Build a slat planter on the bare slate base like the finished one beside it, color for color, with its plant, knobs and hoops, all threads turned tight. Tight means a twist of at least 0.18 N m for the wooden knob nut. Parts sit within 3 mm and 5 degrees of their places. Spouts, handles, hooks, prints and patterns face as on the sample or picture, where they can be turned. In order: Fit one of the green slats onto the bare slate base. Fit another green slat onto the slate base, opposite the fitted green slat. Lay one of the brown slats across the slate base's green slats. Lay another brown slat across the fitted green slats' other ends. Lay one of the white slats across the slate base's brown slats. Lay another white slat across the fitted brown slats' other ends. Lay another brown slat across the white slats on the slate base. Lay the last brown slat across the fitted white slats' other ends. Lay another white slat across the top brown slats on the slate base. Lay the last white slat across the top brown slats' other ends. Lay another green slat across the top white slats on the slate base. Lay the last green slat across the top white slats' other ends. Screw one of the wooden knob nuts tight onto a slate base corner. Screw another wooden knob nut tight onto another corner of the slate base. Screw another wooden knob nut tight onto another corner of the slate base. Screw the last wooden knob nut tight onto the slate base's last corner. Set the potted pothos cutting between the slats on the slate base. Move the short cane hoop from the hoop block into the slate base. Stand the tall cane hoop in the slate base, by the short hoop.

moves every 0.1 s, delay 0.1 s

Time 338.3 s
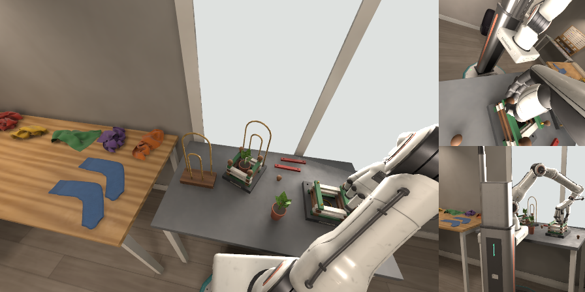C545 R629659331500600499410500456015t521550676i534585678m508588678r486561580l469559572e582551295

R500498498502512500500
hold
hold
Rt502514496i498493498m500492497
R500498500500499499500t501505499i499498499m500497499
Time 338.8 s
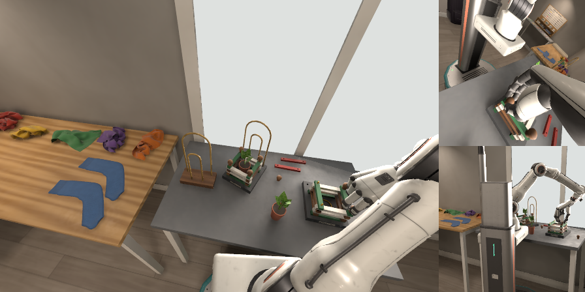C545 R629659331499600500402499478015t521550676i534585678m508588678r486561580l469559572e583550292

R500498500500497499500t500499500i500501500m500501500
R500499500500494500500t500499500i500501500m500501500
R501499500501487500500t500498500i500501500m500502500
R500499500500478500500t500498500i500501500m500502500
R500499501500467500500t500496500i500503500m500503500
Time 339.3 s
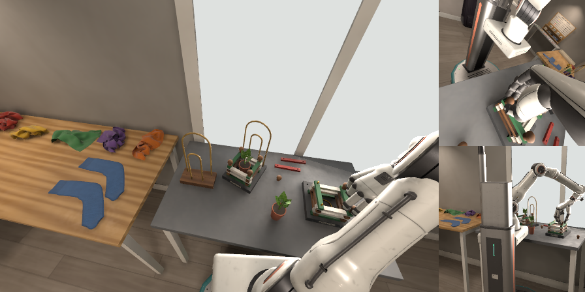C545 R630659331500600501406500467020t521548676i534588678m508591679r486561580l469559572e583550293

R499500502500459499500m500502499
R499500502499455499500i500502500m500502499
R498499501499454500500
R498499501499455500500t500498500m500499500r500498503l501498503
R498499501499454499500m500498500r500496504l501497504
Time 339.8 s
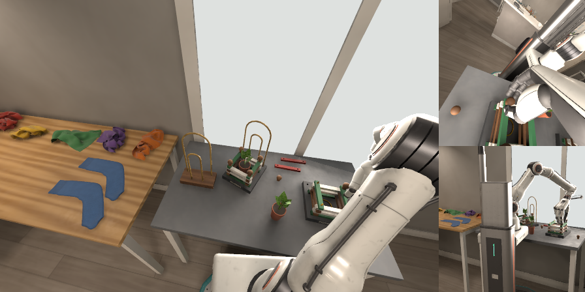C545 R630659332499600501461501408027t521544676i534591678m508595678r486561580l469559572e575548298

R497500501499455499500t500497500i500501500m501497500r500496506l501496505
R497499501500455500500r500499508l501499506
R497499500500455500500r500500507l501500505
R497499499500455499500l500501504
R496499499500455499500r500500503l500500502
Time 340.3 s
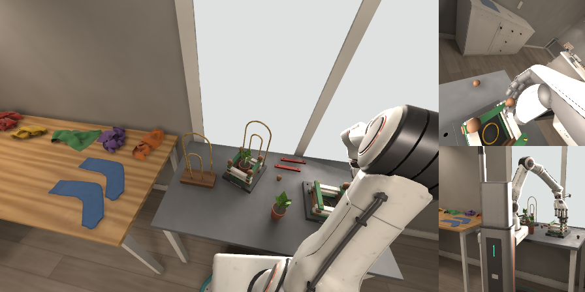C545 R629659333499600500545501411029t521541676i534592678m509592678r486558590l470556581e560538292

R496499499500455499500r500500502l500500502
R497500499500455499500r500500502l501500502
R497500498500456500500r500500502l501500502
R497500498501456500500
R497500498501457500500
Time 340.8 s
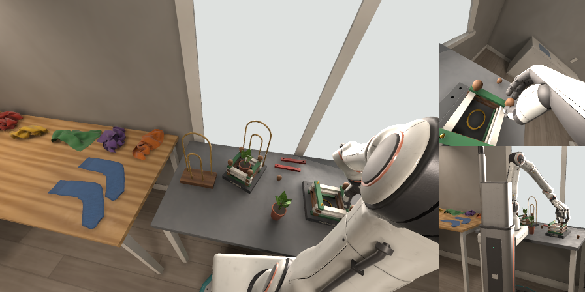C545 R628659333499600499597500477029t521541676i534592678m509592678r486557593l470556584e546530274

R497500498501467500500
R498499498501479500500
R499499499501489499500
R499499499
R499499499501500500500
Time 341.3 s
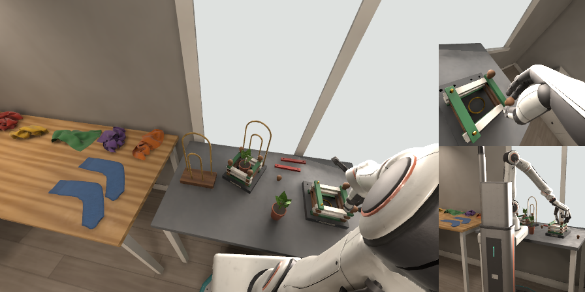C545 R627659332500600500597500522029t521541676i534592678m509592678r486558594l470556584e539529264

hold
R500500500500500500500
hold
Rt500502500i500497500m500498500
Rt500504500i500495500m500495500
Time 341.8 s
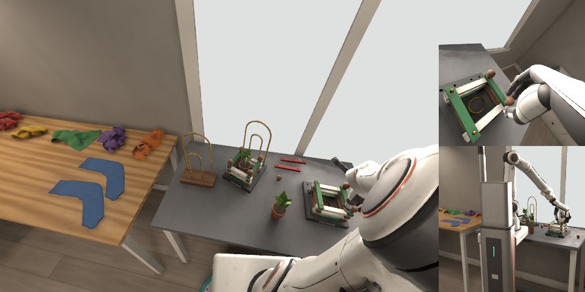C545 R627659332500600500598500522029t521541676i534592678m509592678r486558594l470556584e539529263

Ri500495500
R500500500500501500500t500503500i500495500m500501500
R499500500500502500500t500503501i500495500m500501500
R499500500500503500500i500495500
R500499499500505500500t500504500i499500500
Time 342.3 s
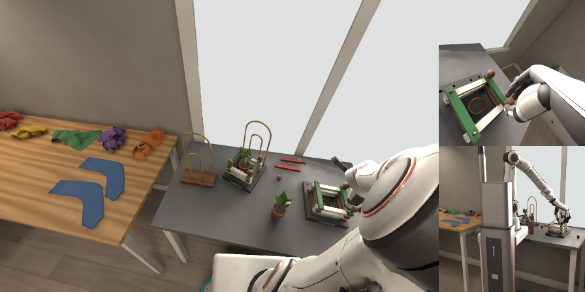C545 R627659332500600500598500520020t521546677i534585679m509591678r486558594l470556584e539529264

R500499500500512500500t500506500
R500500500500521500500t500506499i499495499m500497499
R501500501500532500500t501512496i499490497m500494497r500500497l500500497
R502500501499540500500t503519493i498486496m499490496r500500496
R502500501499543500500t503522492m499490496r500500496l501501496
